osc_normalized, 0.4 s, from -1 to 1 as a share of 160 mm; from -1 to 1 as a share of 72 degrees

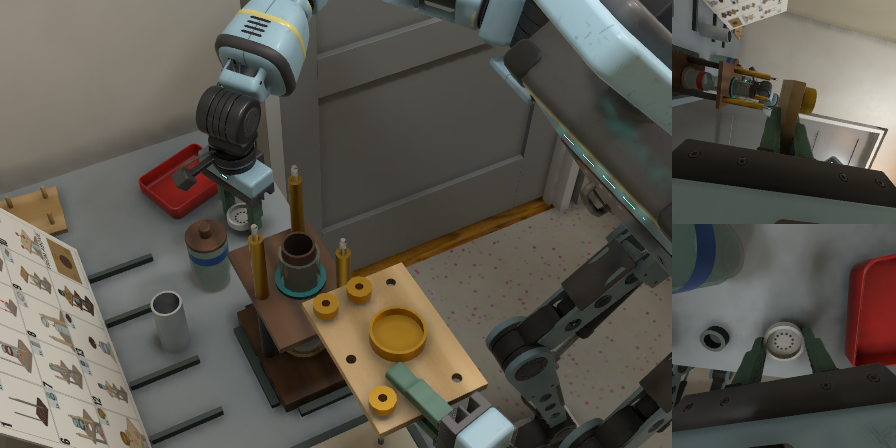R 532 -355 28, 0 0 -100, 39 -92 0, 47. L 545 161 308, 24 -97 0, 0 0 100, 10. Camera 793 544 1066, -28 -59 -75, -90 43 -1

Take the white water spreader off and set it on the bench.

[0.001, 0.000, -0.065, 0.000, 0.000, 0.000, 0.31, 0.000, 0.000, 0.000, 0.000, 0.000, 0.000, 1.00]
